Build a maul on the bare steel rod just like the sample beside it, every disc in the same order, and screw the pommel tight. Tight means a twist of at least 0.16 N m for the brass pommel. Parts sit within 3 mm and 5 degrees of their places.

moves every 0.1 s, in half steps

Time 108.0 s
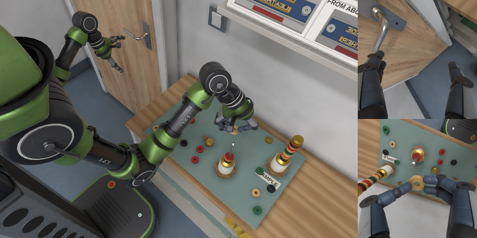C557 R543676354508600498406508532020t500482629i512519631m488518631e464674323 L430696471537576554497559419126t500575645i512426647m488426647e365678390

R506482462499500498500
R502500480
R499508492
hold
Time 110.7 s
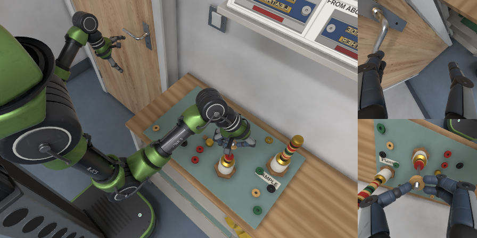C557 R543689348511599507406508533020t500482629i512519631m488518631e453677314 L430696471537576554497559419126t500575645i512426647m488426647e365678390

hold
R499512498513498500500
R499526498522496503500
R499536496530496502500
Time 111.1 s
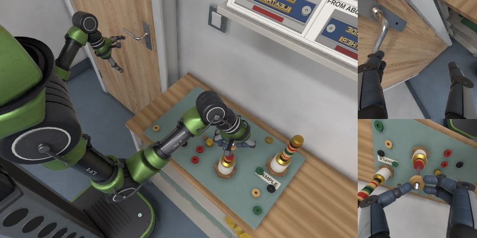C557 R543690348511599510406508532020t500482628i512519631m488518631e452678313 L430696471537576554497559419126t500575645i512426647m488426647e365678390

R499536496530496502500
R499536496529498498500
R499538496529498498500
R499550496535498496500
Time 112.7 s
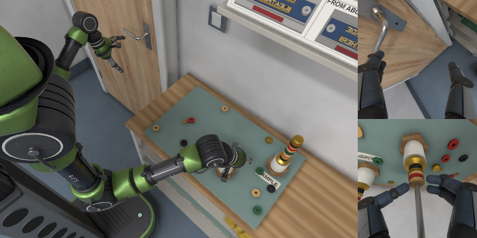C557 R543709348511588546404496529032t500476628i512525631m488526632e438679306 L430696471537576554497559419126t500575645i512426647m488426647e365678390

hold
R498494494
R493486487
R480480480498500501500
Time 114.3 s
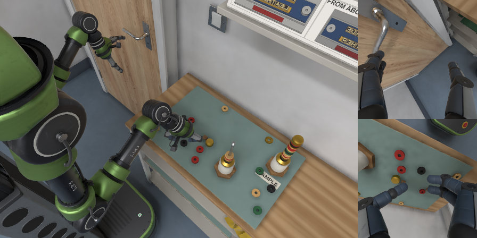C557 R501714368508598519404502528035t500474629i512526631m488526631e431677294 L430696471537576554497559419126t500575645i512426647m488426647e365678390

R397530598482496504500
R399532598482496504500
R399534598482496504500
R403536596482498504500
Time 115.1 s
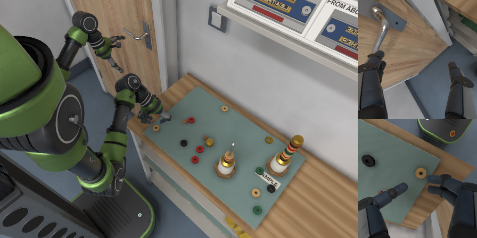C557 R471728397506600499403506524035t500474629i512526631m488526631e441678315 L430696471537576554497559419126t500575645i512426647m488426647e365678390

R488532508
R496520501
R497512499
hold
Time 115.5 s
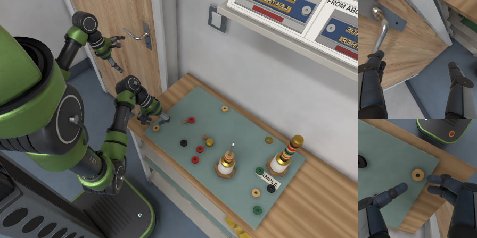C557 R470731398505600499403505524035t500474629i512526631m488526631e441678317 L430696471537576554497559419126t500575645i512426647m488426647e365678390

hold
hold
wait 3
R501516497
R501532497
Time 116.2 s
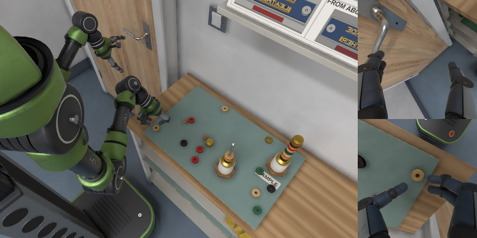C557 R470732398505600499403505524035t500474629i512526631m488526631e441678317 L430696471537576554497559419126t500575645i512426647m488426647e365678390

R501544497
R499544498t500504501i500495500m500495500
R499538498
R499528498t500505500i500494499m500495499
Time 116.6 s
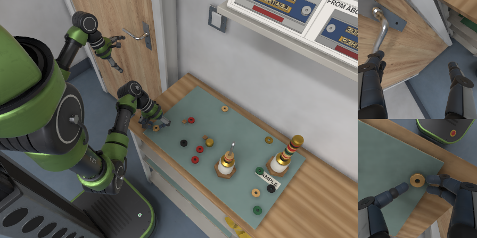C557 R470739398505600499403505524032t500475630i512524631m488524631e441678317 L430696471537576554497559419126t500575645i512426647m488426647e365678390

R499516498t500505500i500494500m500495500
R499508498t500505500i500494500m500495500
Rt500505500i500495500m500495500
Rt500501499i500499499m500499499
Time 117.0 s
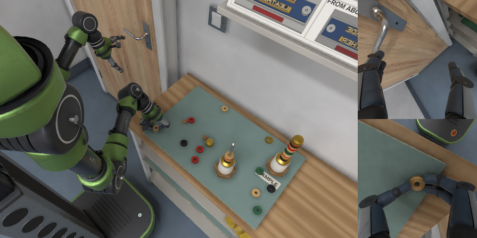C557 R470741398505600499403505524022t500480630i512518632m488519631e441678317 L430696471537576554497559419126t500575645i512426647m488426647e365678390

Rt500504497i500497497m500497498
Ri500496497
Rt500506498i500495498m500496498
Rm500496498
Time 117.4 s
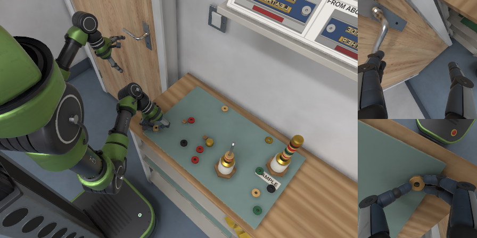C557 R470741398505600499403505524020t500482628i512518631m488519630e441678317 L430696471537576554497559419126t500575645i512426647m488426647e365678390

R499498498
R499492498t500506498i500494498m500495498
R499480498
R499464498t500507496i500493497m500494498
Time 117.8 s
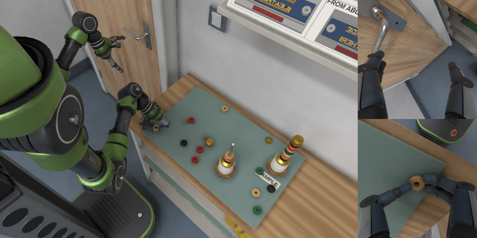C557 R470741398505600499403505524020t500482629i512518631m488518630e441678317 L430696471537576554497559419126t500575645i512426647m488426647e365678390

R502446495
R507430491t500509495i500493497
R524416483i500492497m500493497
R544410469499502498500
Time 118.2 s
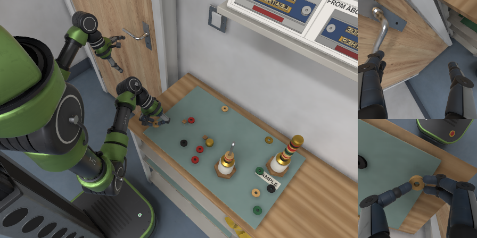C557 R471730397505600499403505524020t500482629i512518631m488518631e441678316 L430696471537576554497559419126t500575645i512426647m488426647e365678390

R565408456t500510494i500491496m500492496
R579412447
R587416441499502498500
R592420437499504498500
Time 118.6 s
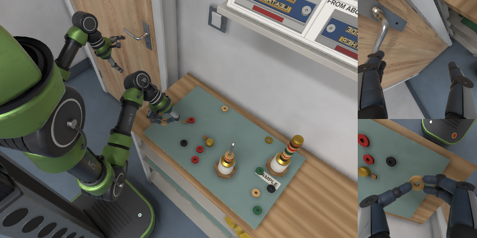C557 R481717391505600499403505525020t500482629i512518631m488518631e442678313 L430696471537576554497559419126t500575645i512426647m488426647e365678390

R594422435
R595424434499504496500
R597428434
R597430434497504497500
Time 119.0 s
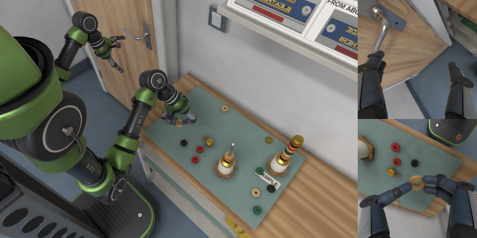C557 R499703379506600499404506527020t500482629i512518631m488518631e443678312 L430696471537576554497559419126t500575645i512426647m488426647e365678390

R597430434
R597430434499504498500
R600430435499504496500
R599430433499504496500
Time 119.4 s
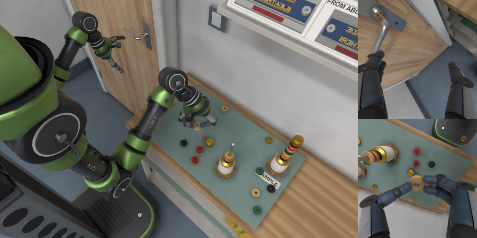C557 R516692369506600498404506529020t500482629i512518631m488518631e447678316 L430696471537576554497559419126t500575645i512426647m488426647e365678390

R599430433499504496500
R597430434
R594434435499504498500
R587440439
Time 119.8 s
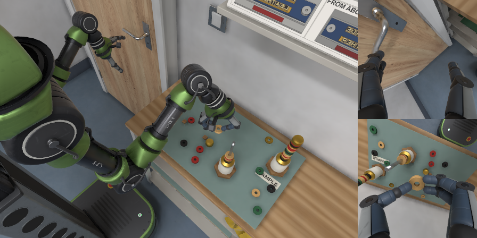C557 R532681358507600498405507531020t500482629i512518631m488518631e457676320 L430696471537576554497559419126t500575645i512426647m488426647e365678390

R573454449
R552470462499502496500
R532488476
R515500488
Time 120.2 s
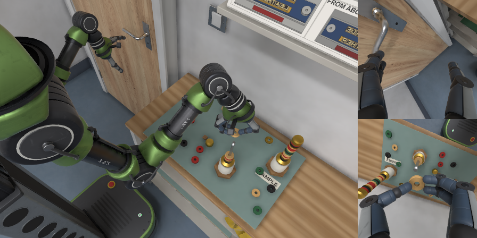C557 R542675352508600498405508532020t500482629i512518631m488518631e464674322 L430696471537576554497559419126t500575645i512426647m488426647e365678390

R504508494
R499508498
R497508499
hold
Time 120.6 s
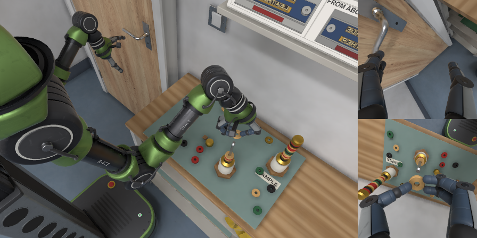C557 R544676351509600497406509532020t500482629i512518631m488518631e464674322 L430696471537576554497559419126t500575645i512426647m488426647e365678390

hold
hold
hold
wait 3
R494514489498500501500
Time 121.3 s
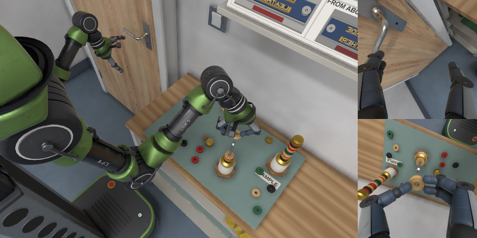C557 R544676351509600497406509532020t500482629i512518631m488518631e464674321 L430696471537576554497559419126t500575645i512426647m488426647e365678390

R491528480t500511493m500493497
R491534480
R493530487
R498524494
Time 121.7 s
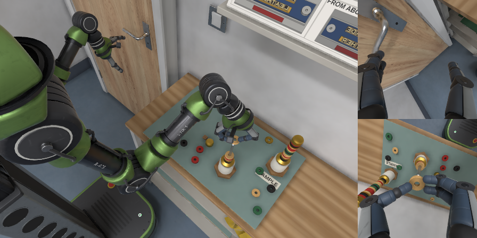C557 R543682348508600496406509532020t500482629i512518631m488519631e460676319 L430696471537576554497559419126t500575645i512426647m488426647e365678390

R497522497
R499522496511500496500
R498522494521500493500
R496526495521500493500
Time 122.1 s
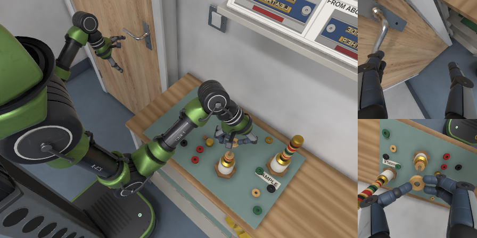C557 R543685348510600501406509532020t500482629i512518631m488519631e457676317 L430696471537576554497559419126t500575645i512426647m488426647e365678390

R494526496
R497520499
hold
hold
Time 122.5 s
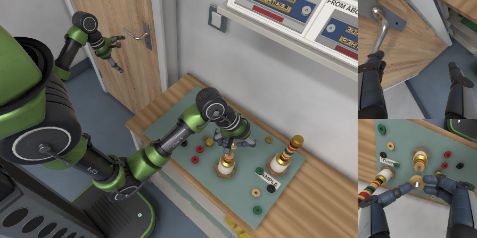C557 R543689348512599506406509533020t500482628i512518631m488519631e454677314 L430696471537576554497559419126t500575645i512426647m488426647e365678390

R497500499
hold
hold
R497512499511498502500
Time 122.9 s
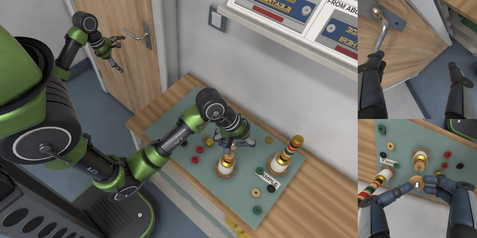C557 R543689348512599506406509533020t500482628i512518631m488519631e453677314 L430696471537576554497559419126t500575645i512426647m488426647e365678390

R499526498522496503500
R499536498530496502500
R499536496530496500500
R499534496529498498500
